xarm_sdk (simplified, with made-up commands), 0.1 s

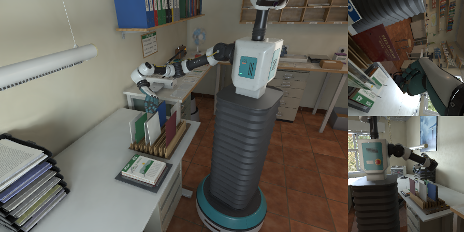R 443 -381 332, 53 21 -82, -36 93 0, 14, tips 15 32 124, 21 61 125, 3 62 125, -13 61 122, -28 63 109. Base. Camera 1057 376 864, -63 -59 -51, -66 75 -4
arm.set_servo_cartesian([443.5, -380.7, 332.0, 179.8, 35.0, -158.8])
arm.set_gripper_position(126)
arm.move_thumb(15.3, 31.9, 123.9)
arm.move_index(21.3, 60.8, 125.1)
arm.move_middle(3.4, 61.6, 125.2)
arm.move_ring(-13.0, 61.4, 121.9)
arm.move_little(-27.6, 63.3, 108.9)
base.move(0.0, 0.0, 0.0)

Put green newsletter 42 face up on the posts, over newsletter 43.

arm.set_servo_cartesian([447.6, -380.1, 330.6, 179.8, 34.8, -158.7])
arm.move_thumb(15.2, 32.0, 123.9)
arm.move_index(21.3, 61.5, 125.0)
arm.move_middle(3.5, 61.7, 125.2)
arm.move_ring(-12.9, 61.3, 122.0)
arm.move_little(-27.0, 62.8, 108.4)
base.move(-9.8, -9.7, 0.0)
